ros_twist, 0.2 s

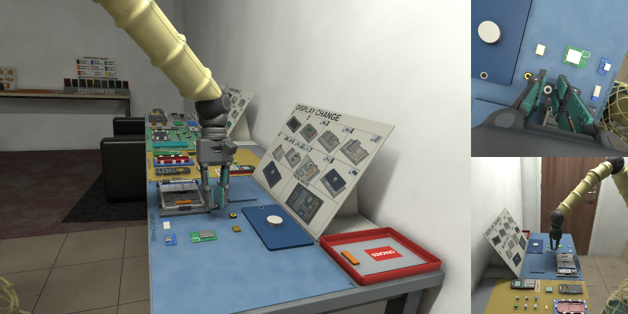R 725 -65 53, 2 -25 -97, -100 -8 0, 21. Base. Camera 613 -693 354, 23 93 -29, 97 -23 5

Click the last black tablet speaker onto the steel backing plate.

twist: {linear: {x: -0.043, y: 0.185, z: 0.029}, angular: {x: 0.00, y: 0.00, z: 0.00}}
gripper: {position: 0.013}
cmd_vel: {linear: {x: 0.000, y: 0.000}, angular: {z: 0.00}}
